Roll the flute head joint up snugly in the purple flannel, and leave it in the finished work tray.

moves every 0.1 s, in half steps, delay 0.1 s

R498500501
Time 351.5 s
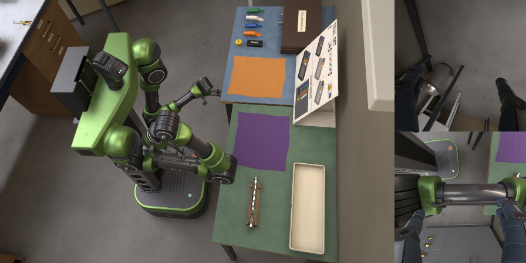C560 R423763374500600500599500488126t500425646i512574647m488574647e476785364 L453911538537588530407533517126t500575645i512426647m488426647e372869481

R497498499 L498498501
R497492499e500494500 L498492501e500494500
R497484499e500486500 L498484501e500486500
R498476501e501478502 L499476498e500476500
R498470501e501472502 L499470498e500468500
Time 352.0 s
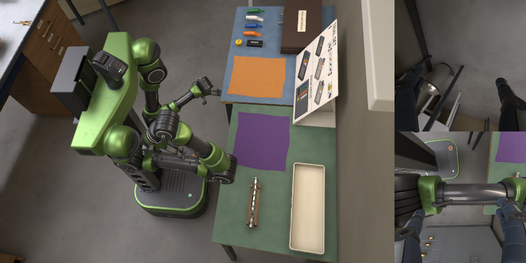C560 R423761374500600500599500488126t500425646i512574647m488574647e475784364 L453910538537588530407533517126t500575645i512426647m488426647e372869481

R498462501e500464500 L500462500e500460500
R497454499e500456500 L498454501e500454500
R496446500e500448500 L498446501e501450502
R496438500e500440500 L498438501e501448502
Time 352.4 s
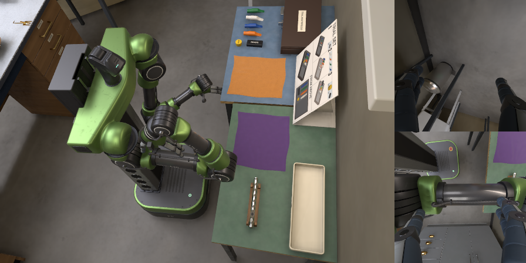C560 R423755374500600500599500488126t500425646i512574647m488574647e476778364 L453903538537588530407533517126t500575645i512426647m488426647e372862481

R498434501e501436502 L498434501e503448501
R498440501e500442500 L500440500e501448502
R498444501e500446500 L500444500e501448502
R498448501e500448500 L500448500e500448500
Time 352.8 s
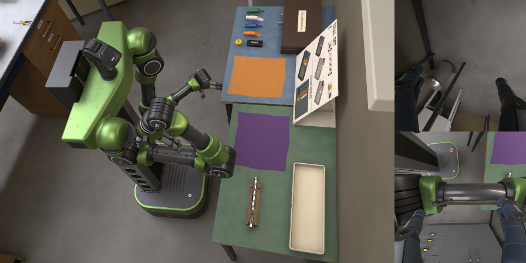C560 R423744374500600500599500488126t500425646i512574647m488574647e476767364 L453893538537588530407533517126t500575645i512426647m488426647e372853481

R497446499e500448500 L498446501e500448500
R497446499e500448500 L498446501e500448500
R497446499e500448500 L498446501e500448500
R498448501e500450500 L497448499e500448500
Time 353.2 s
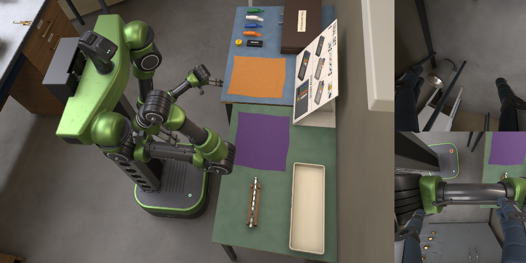C560 R423735374500600500599500488126t500425646i512574647m488574647e476758364 L453883538537588530407533517126t500575645i512426647m488426647e372845481

R498450501e501452502 L499450498e500448500
R497448502e501450502 L500448500e500448500
R496448500e500450500 L500448500e501448502
R496448500e500450500 L498448501e500448500
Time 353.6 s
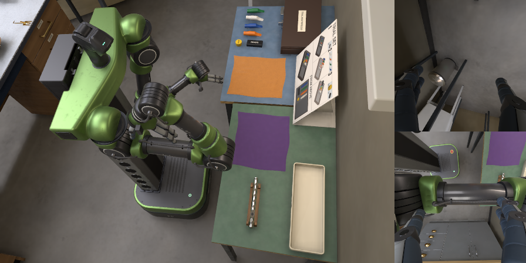C560 R423726374500600500599500488126t500425646i512574647m488574647e476749364 L453875538537588530407533517126t500575645i512426647m488426647e372836481

R497446499e500448500 L498446501e500448500
R498446501e500448500 L498446501e500448500
R498446501e500448500 L498446501e500448500
R498448501e500450500 L498448501e500448500
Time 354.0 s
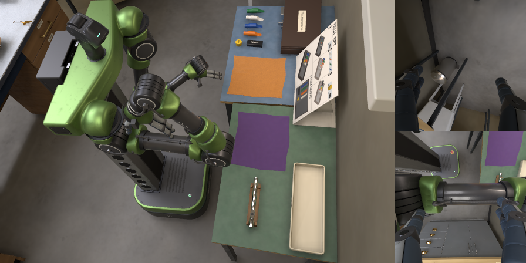C560 R423717374500600500599500488126t500425646i512574647m488574647e476740364 L453866538537588530407533517126t500575645i512426647m488426647e372827481

R498446501e500448500 L498446501e500448500
R497446499e500448500 L497446499e501448502
R496446500e500448500 L499446498e501448502
R496448500e500450500 L499448498e500448500
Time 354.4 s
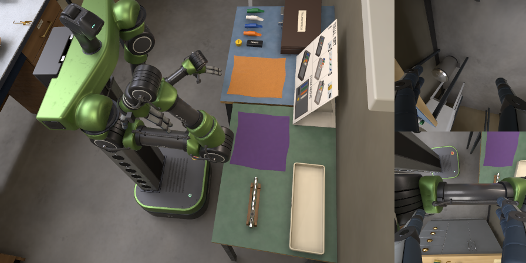C560 R423708374500600500599500488126t500425646i512574647m488574647e476731364 L453857538537588530407533517126t500575645i512426647m488426647e372818481

R498450501e500452500 L500450500e500448500
R498448501e500450500 L498448501e500448500
R498448501e500450500 L498448501e500448500
R496446500e500448500 L498446501e500448500
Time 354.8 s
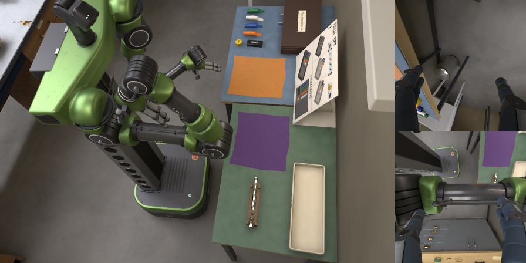C560 R423699374500600500599500488126t500425646i512574647m488574647e476722364 L453848538537588530407533517126t500575645i512426647m488426647e372809481

R496448500e500450500 L498448501e500448500
R497448499e500450500 L498448501e500448500
R498448501e500450500 L498448501e500448500
R498448501e500450500 L498446501e500448500
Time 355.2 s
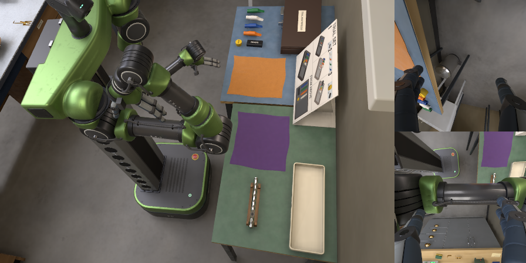C560 R423690374500600500599500488126t500425646i512574647m488574647e476713364 L453839538537588530407533517126t500575645i512426647m488426647e372800481

R498446501e500448500 L497444499e501448502
R496446500e500448500 L497446499e501448502
R496446500e500448500 L497448499e501448502
R496448500e500450500 L498450501e501448502
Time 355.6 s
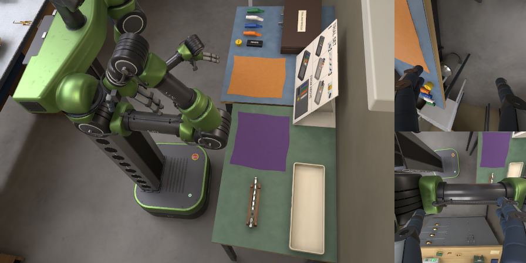C560 R423681374500600500599500488126t500425646i512574647m488574647e476704364 L453830538537588530407533517126t500575645i512426647m488426647e372791481

R498448501e500450500 L498448501e501448502
R498448501e500450500 L500448500e501448502
R498446501e500448500 L500446500e501448502
R496448500e500450500 L498448501e500448500
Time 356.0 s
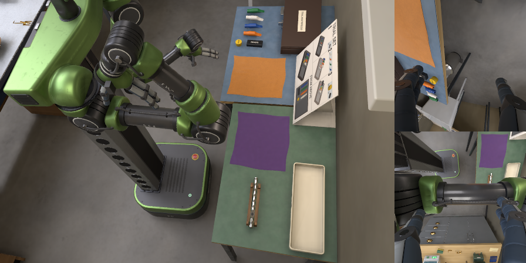C560 R423673374500600500599500488126t500425646i512574647m488574647e476695364 L453821538537588530407533517126t500575645i512426647m488426647e372782481

R496454500e500456500 L498454501e500448500
R496462500e500464500 L497462499e497450499
R497470499e500474500 L497470499e498460501
R498478501 L497478499e500474500
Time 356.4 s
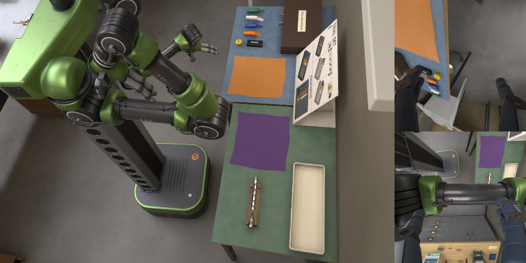C560 R423665374500600500599500488126t500425646i512574647m488574647e476687364 L453814538537588530407533517126t500575645i512426647m488426647e372773481

L498486501e501488502
hold
hold
hold
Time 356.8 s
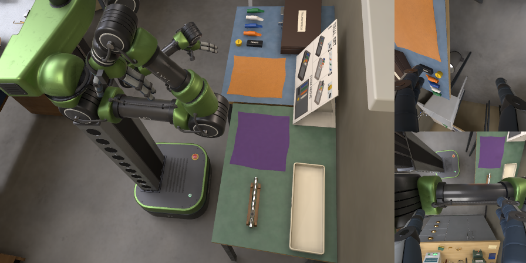C560 R423663374500600500599500488126t500425646i512574647m488574647e476685364 L453812538537588530407533517126t500575645i512426647m488426647e372769481

R496496500 L497496499
R496486500e499488498 L497488499e500488500
R497470499e499472498 L497470499e500472500
R497452499e500454500 L498452501e503456501
R497438499e500440500 L498438501e503450501
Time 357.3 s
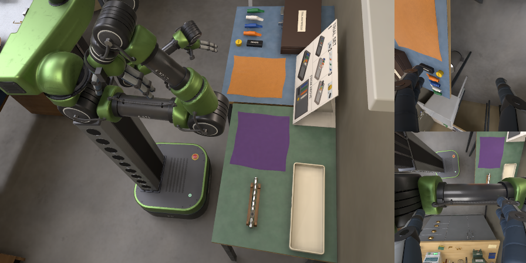C560 R423660374500600500599500488126t500425646i512574647m488574647e476683364 L453809538537588530407533517126t500575645i512426647m488426647e372768481

R496436500e500438500 L498436501e504448502
R497438502e500440500 L498438501e503448501
R497444502e501446502 L498444501e501448502
R498456501e500458500 L498456501e500448500
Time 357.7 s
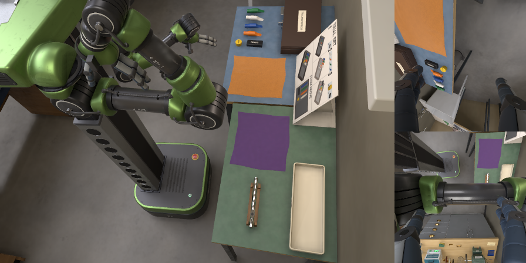C560 R423650374500600500599500488126t500425646i512574647m488574647e476673364 L453798538537588530407533517126t500575645i512426647m488426647e372759481

R497474499e500476500 L498474501e500460500
hold
R496496500 L497496499
hold
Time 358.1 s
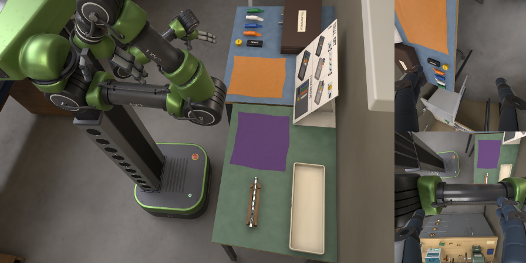C560 R423645374500600500599500488126t500425646i512574647m488574647e475667364 L453794538537588530407533517126t500575645i512426647m488426647e372752481

hold
hold
hold
B506497505
B517493515
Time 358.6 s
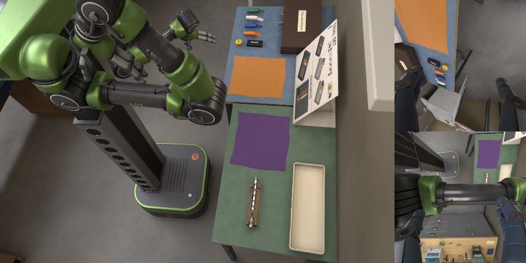C560 R423645374500600500599500488126t500425646i512574647m488574647e476667364 L453794538537588530407533517126t500575645i512426647m488426647e372752481

B530488527
B541484536
B548480542
B550480544
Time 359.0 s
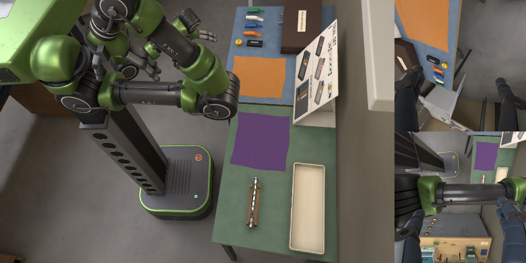C560 R435645373501600500600499495126t500425646i512574647m488574647e491667366 L455794539535588532406534511126t500575645i512426647m488426647e380752475

B548481543
B542483537
B532487529
B519492518
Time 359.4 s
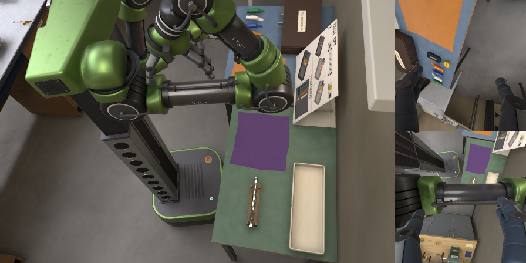C560 R467646369499600500600501507126t500425646i512574647m488574647e519667371 L465794537530588537405533499126t500575645i512426647m488426647e395752466

hold
hold
hold
hold
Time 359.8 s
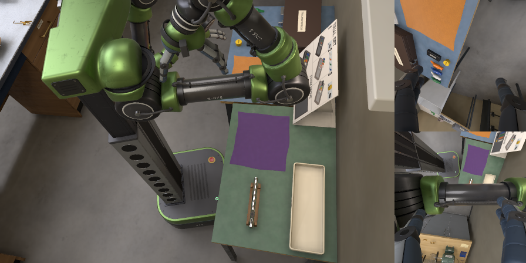C560 R471645371500600500599500510126t500426646i512574647m488574647e525666373 L464794538529588537406533496126t500575645i512426647m488426647e398751463

hold
hold
hold
hold
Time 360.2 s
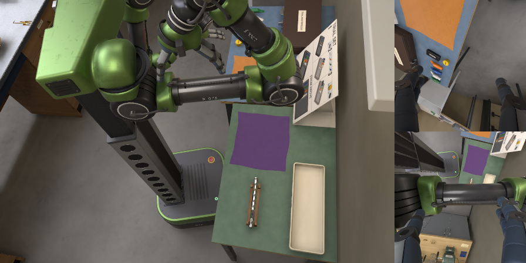C560 R471645371500600500599500510126t500425646i512574647m488574647e525667373 L464794538529588537406533496126t500575645i512426647m488426647e398752464

hold
hold
hold
hold
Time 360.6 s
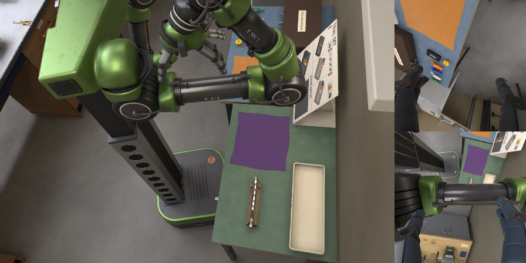C560 R471645371500600500599500510126t500425646i512574647m488574647e525667373 L464794538529588537406533496126t500575645i512426647m488426647e398752464

R513504499499502519500t500501500i500499500m500499500 Lt500498500i500502500m500502500
R527510499499502539500t500510500i500490500m500490500 Lt500490500i500510500m500510500
R542522497500504564500t500512500i500488500m500488500 Lt500488500i500512500m500512500
R550534495501504582500t500511500i500489500m500489500 Lt500489500i500511500m500511500
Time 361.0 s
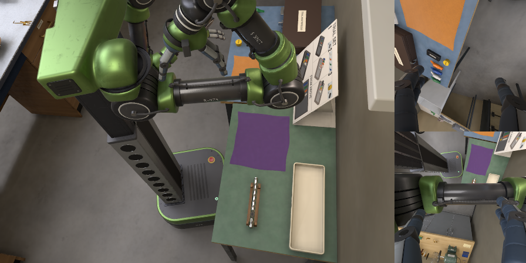C560 R473646371491600500599509509126t500428646i512571647m488571647e525672373 L464794538529588537406533496126t500572646i512429647m488429647e398752464

R552546494500506594500t500510499i500490499m500490499 Lt500489500i500511500m500511500
R549554493501506598500t500511500i500489500m500489500 Lt500489500i500511500m500511500
R542558493501508598500t500511500i500489500m500489500 Lt500489500i500511500m500511500
R537560493502508598500t500512500i500488500m500488500 Lt500489500i500511500m500511500
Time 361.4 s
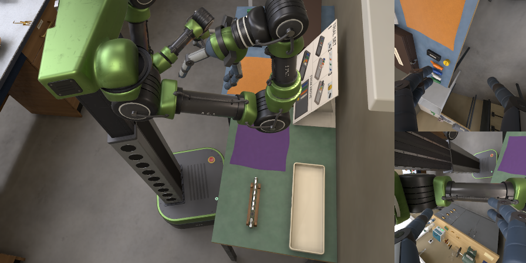C560 R481652370442582501582557507096t500442646i512556647m488556647e516702370 L465794538529588537406533496096t500557646i512444647m488444647e398752464

R530558492502508598500t500511500i500489500m500489500 Lt500489500i500511500m500511500
R527558491502506598500t500511500i500489500m500489500 Lt500489500i500511500m500511500
R526554490503506599500t500511500i500489500m500489500 Lt500489500i500511500m500511500
R526550490505506598500t500507499i500495499m500495499 Lt500496500i500503500m500503500
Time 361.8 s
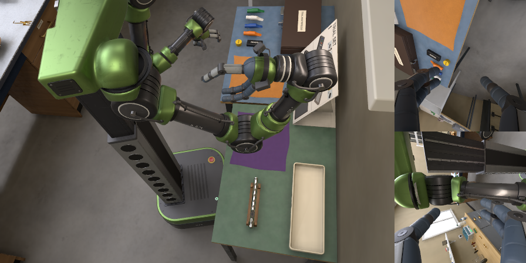C560 R486661368407536506536593506070t500456646i512543647m488543647e497729368 L464794538529588537406533496070t500544646i512457647m488457647e398752464

R529546490505508598500t500502500i500498500m500498500 Lt500487498i500510499m500510499
R534544490505508598500t500505499i500496499m500496499 Lt500498499i500502499m500502499
R540542489505508598500t500515497i500488498m500488498 Lt500487498i500510499m500510499
R548540487507508597500t500505500i500497500m500497500 Lt500503500i500499500m500499500
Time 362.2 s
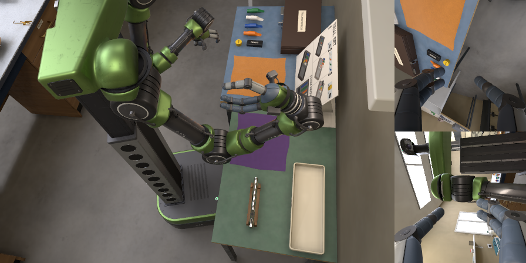C560 R491668367403478510479597509058t500462645i512537646m488537646e471747368 L464794538529588537406533496051t500533645i512466646m488466646e398752464

R556544485508506599500t500497501i500501501m500501501 Lt500503501
R565548484508506599500
R574556481509506598500
R580564480509508598500
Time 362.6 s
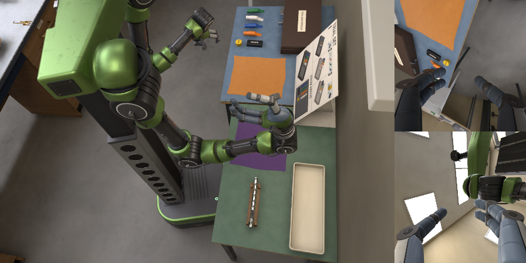C560 R502674364432427512429569515051t500466645i512534647m488534647e446755370 L464794538529588537406533496053t500535645i512466646m488466646e398752464

R587578476510508600500
R591590474510508600500
R592604471511508597500
R587612471512506594500
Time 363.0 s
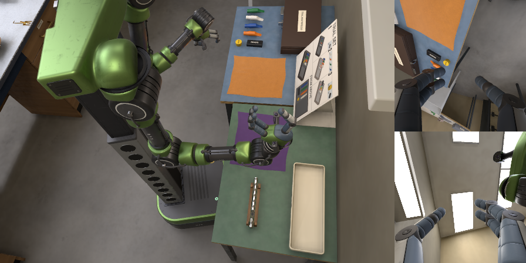C560 R518686360484402508404517522053t500464646i512535647m488535647e425756373 L464794538529588537406533496054t500536646i512465646m488465646e398752464

R580622471513506589500
R574628472513506584500
R565634473511506581500
R556638473512506578500 L501500497
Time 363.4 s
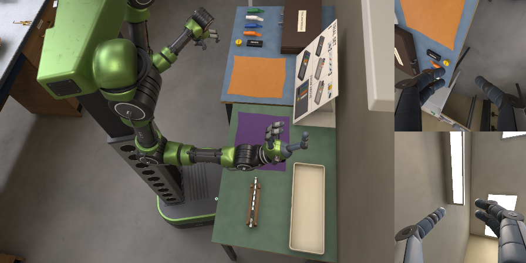C560 R534706355537407500410464524054t500464646i512535647m488535647e413754375 L464794538529588537406533496054t500536646i512465646m488465646e398752464

R545642474511506576500 L512504493495508498500
R535644476512506574500 L525508484487516498500
R524648477514506573500 L541514467480524497500
R516650479513506571500 L553520452476530498500
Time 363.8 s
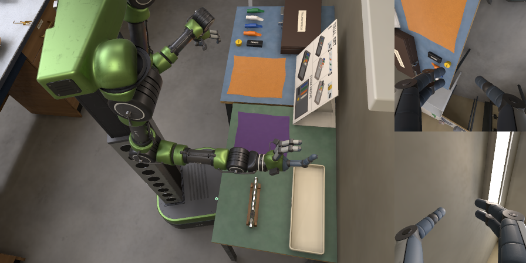C560 R543731350573432492435427523054t500464646i512535647m488535647e407753377 L466794537531589534406534499054t500536646i512465646m488465646e399752465

R507652480514506570500 L554526437476530498500
R499652482514504570500 L551528428477526497500
R488650484514504570500 L544528420480522497500
R478648485514504570500 L541528417482520496500
